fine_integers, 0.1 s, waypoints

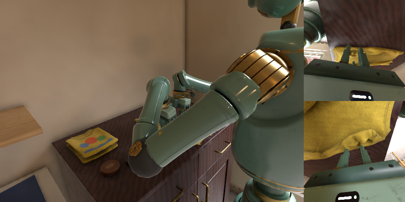R 426 51 81, -1 21 -98, -100 0 1, 33. L 386 175 108, 9 -26 -96, 99 -5 11, 24. Base. Camera -73 672 487, 69 -64 -35, -69 -72 -6
42582,5104,8149,-21118,21143,2349,3314,38552,17535,10808,21004,19743,-1605,2404,0,0,0

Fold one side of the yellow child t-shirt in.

42551,7960,4769,-20994,21136,2389,3314,35998,16407,9509,19556,19956,-2157,2404,1,-51,4
